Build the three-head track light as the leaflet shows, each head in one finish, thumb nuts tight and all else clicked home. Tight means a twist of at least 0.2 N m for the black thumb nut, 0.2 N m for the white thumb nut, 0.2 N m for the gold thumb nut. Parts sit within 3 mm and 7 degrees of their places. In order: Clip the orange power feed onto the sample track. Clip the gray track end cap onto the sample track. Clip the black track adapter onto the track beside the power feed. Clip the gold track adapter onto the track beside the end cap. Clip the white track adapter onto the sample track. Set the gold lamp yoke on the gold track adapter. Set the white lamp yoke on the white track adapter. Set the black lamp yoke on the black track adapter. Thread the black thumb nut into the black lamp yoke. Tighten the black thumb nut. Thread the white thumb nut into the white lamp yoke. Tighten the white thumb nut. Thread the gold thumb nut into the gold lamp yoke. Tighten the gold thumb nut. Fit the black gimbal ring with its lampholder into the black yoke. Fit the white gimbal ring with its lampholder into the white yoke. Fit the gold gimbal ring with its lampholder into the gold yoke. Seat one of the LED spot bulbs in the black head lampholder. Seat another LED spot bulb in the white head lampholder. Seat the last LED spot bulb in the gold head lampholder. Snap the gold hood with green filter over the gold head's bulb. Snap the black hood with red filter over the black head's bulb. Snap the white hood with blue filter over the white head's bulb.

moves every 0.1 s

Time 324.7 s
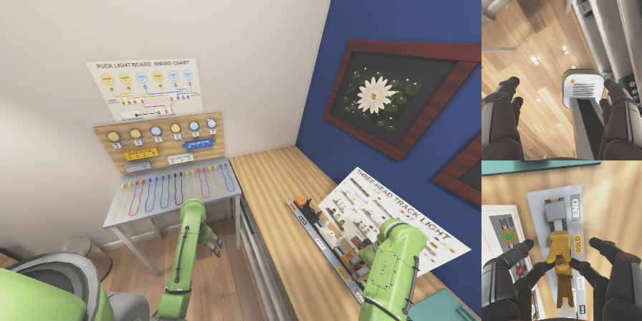C538 R621676306500600499402500481086t518449647i518551646m482518645r482482645e573629248 L466678329500600500597500478126t518574647i518426647m482426647r482574647e460641256

R494498499501534500500
R494499499500533500500
R494499501500533500500
R495499501500532500500
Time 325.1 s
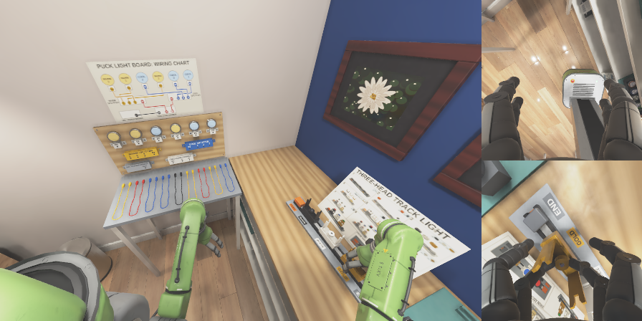C538 R619676306500600500404500529086t518449647i518551646m482518645r482482645e572632248 L466678329500600500597500478126t518574647i518426647m482426647r482574647e460641256

R497499502500521500500
hold
hold
hold
Rm500505500r500495500
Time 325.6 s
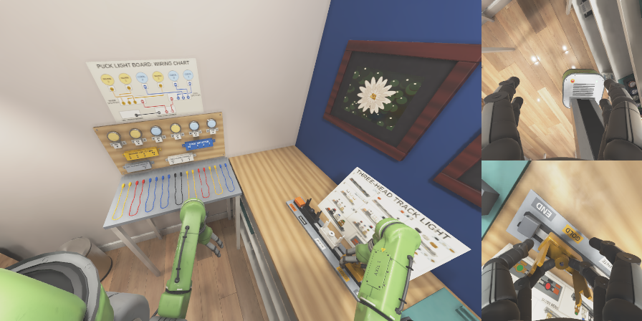C538 R618676307500600500411500546086t518449647i518551646m482518645r482482645e572633248 L466678329500600500597500478126t518574647i518426647m482426647r482574647e460641256

R500499499m500511499r500489499
Rm500510499
Rm500508500r500492500
Rm500501501r500500501
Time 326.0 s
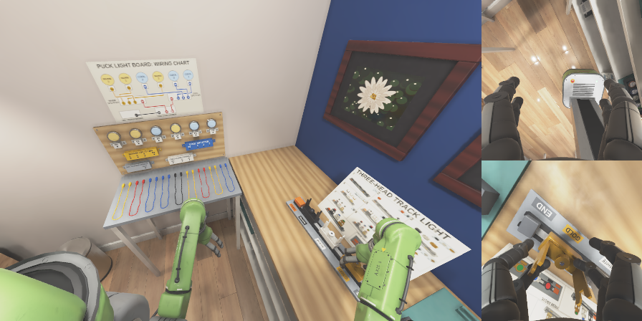C538 R618676307500600500411500546086t518449647i518551646m482528644r482471645e572633248 L466678329500600500597500478126t518574647i518426647m482426647r482574647e460641256

Rm500498502r500503502
Rm500496502
Rr500503501
hold
hold
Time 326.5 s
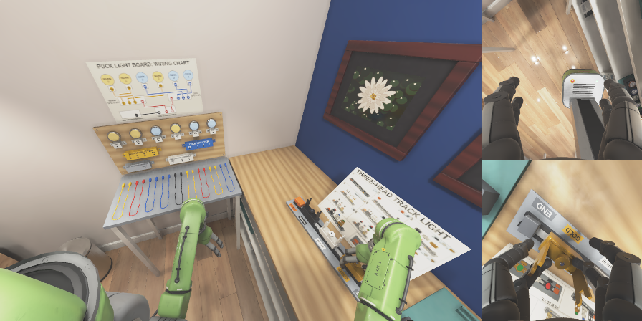C538 R618676307500600500411500546086t518449647i518551646m482524647r482476647e572633248 L466678329500600500597500478126t518574647i518426647m482426647r482574647e460641256

hold
hold
R499500499
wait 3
R500490499t500508500i500494500m500513500r500487500
R500479499t500514500i500488500
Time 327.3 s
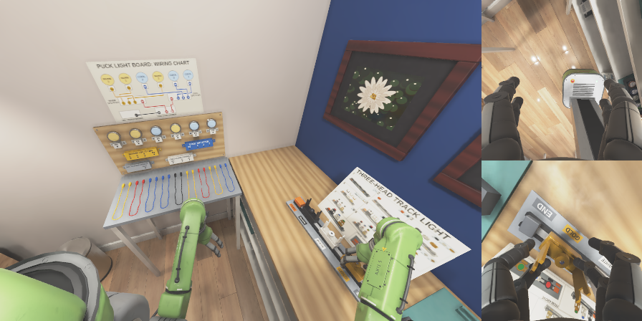C538 R618673307500600500411500546078t518454647i518548646m482530647r482470647e572632248 L466678329500600500597500478126t518574647i518426647m482426647r482574647e460641256

R500467499i500488500m500510500r500490500
R500461498t500501499i500495500m500498499r500502499
R503463493500498500500t500507499i500486499m500484497r500516497
R507471486500496501500t500502500i500497500m500502500r500498500
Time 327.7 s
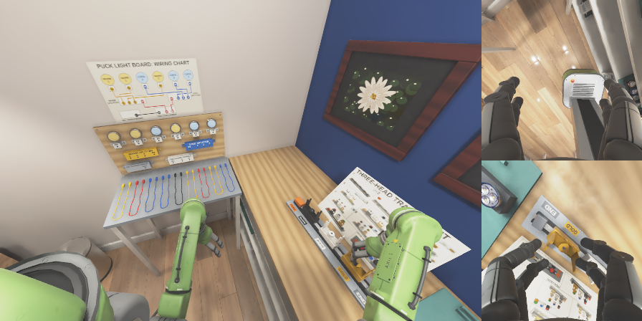C538 R619659305501600500410500545055t518464646i518534646m482527645r482473645e573624249 L466678329500600500597500478126t518574647i518426647m482426647r482574647e460641256

R515482474500494501500
R523491464500492500500
R528498457499490500500
R529501454499490500500
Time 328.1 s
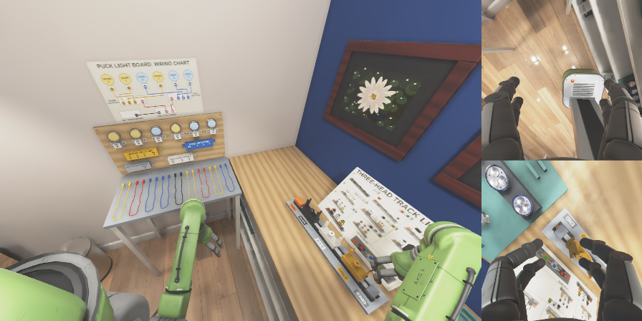C538 R629656290500600500406500533057t518463647i518536646m482537646r482463646e573619244 L466678329500600500597500478126t518574647i518426647m482426647r482574647e460641256

R529504453499489500500
R529506453499488499500
R529508454500488499500
R529510454500488499500
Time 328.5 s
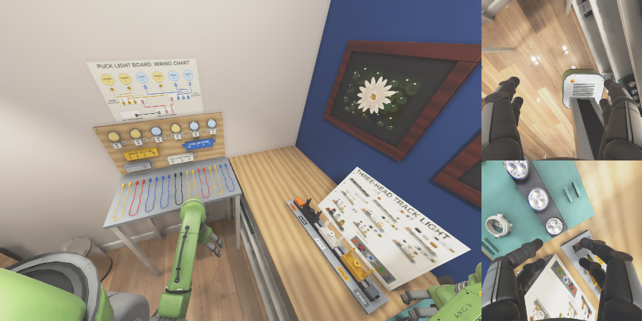C538 R641659270500600501401499517057t518463647i518536646m482537646r482463646e575618239 L466678329500600500597500478126t518574647i518426647m482426647r482574647e460641256

R529510454499487499500
R529509454499487499500
R528509454499487500500
R528510454499486499500
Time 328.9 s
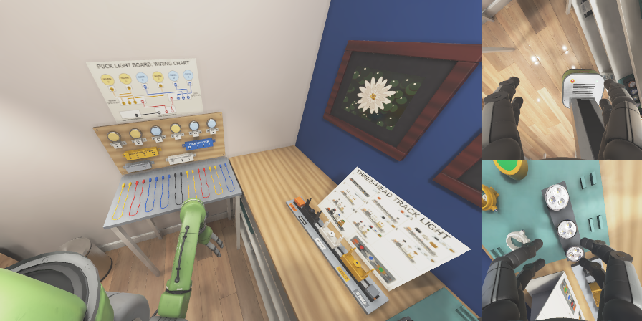C538 R653663251499600500400499497057t518463647i518536646m482537646r482463646e580618235 L466678329500600500597500478126t518574647i518426647m482426647r482574647e460641256

R529510454500486499500
R529510454500487499500
R529509454500487499500
R529509454499487499500
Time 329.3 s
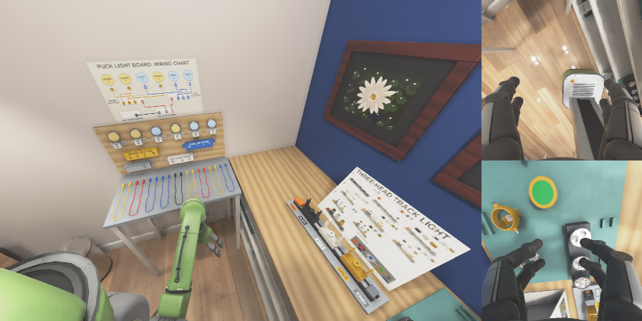C538 R666667232499600501402499478057t518463647i518536646m482537646r482463646e589617230 L465678329500600500597500478126t518574647i518426647m482426647r482574647e460641256

R529509454499487499500
R528509454499488498500
R528508454500489498500
R529508455500489499500
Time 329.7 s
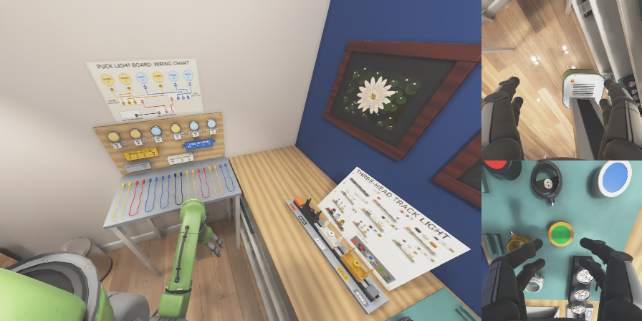C538 R678672213499600501408499461057t518463647i518536646m482537646r482463646e601615224 L465678329500600500597500478126t518574647i518426647m482426647r482574647e460641256

R528508456499490499500
R527508458499491498500e529486480
R523508463500492498500
R519507469500494498500
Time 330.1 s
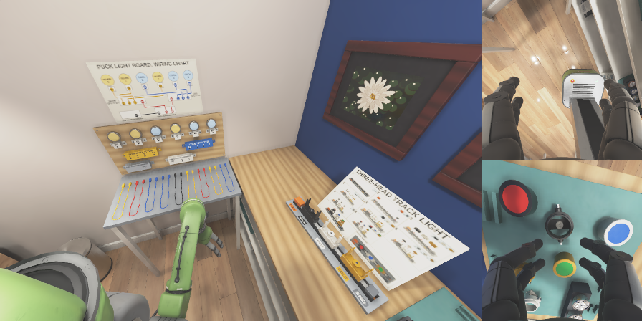C538 R688676197499600501414499450057t518463647i518536646m482537646r482463646e613609215 L465678329500600500597500478126t518574647i518426647m482426647r482574647e460641256

R514507477499496499500
R510506485499497499500
R505503493
hold
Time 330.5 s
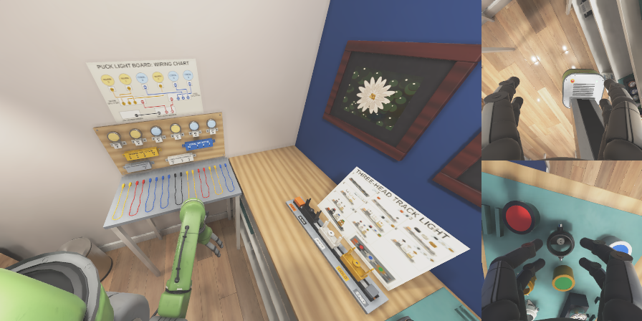C538 R692678191499600500416499447057t518463647i518536646m482537646r482463646e619606211 L465678329500600500597500478126t518574647i518426647m482426647r482574647e460641256

hold
hold
hold
hold
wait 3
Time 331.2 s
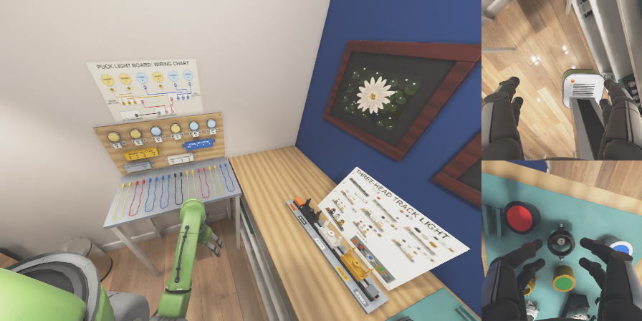C538 R692678191500600500415500447057t518463647i518536646m482537646r482463646e618606212 L465678329500600500597500478126t518574647i518426647m482426647r482574647e460641256

R499505501
R499511501500500499500
R499514501
R499513500
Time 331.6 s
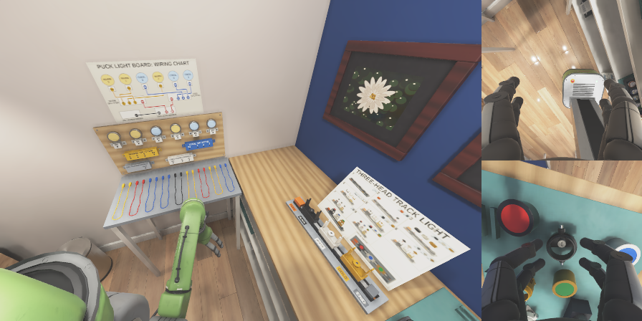C538 R692683191500600500415500447057t518463647i518536646m482537646r482463646e619608212 L465678329500600500597500478126t518574647i518426647m482426647r482574647e460641256

R499512500
R499511500
R499509499
R499506499
